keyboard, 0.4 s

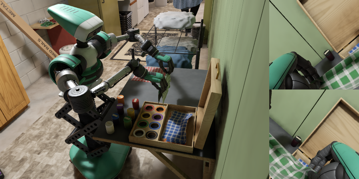R 99 640 966, 27 96 0, 96 -27 -11, 0, tips 16 41 123, 21 56 125, 4 56 125, -12 51 122, -27 53 109. L 160 640 1150, 23 96 -15, -85 27 44, 0, tips 16 -42 122, 20 -57 124, 4 -58 125, -13 -54 122, -28 -56 109. Base. Camera 837, -4 55 84, 100 8 0

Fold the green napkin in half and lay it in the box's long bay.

R> a17 f1 s42 L> a17 f1 s43
